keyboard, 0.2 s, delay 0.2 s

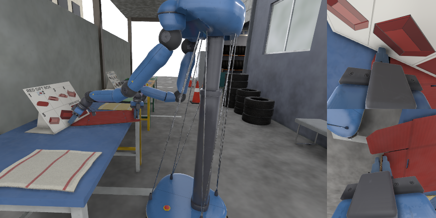R -202 417 1297, -8 100 -3, -94 -8 -34, 10. L -615 403 1112, -62 77 -11, -17 0 98, 0. Base. Camera 1232, 1 26 97, 100 -3 0

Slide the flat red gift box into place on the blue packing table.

R> x4 L> a3 s1
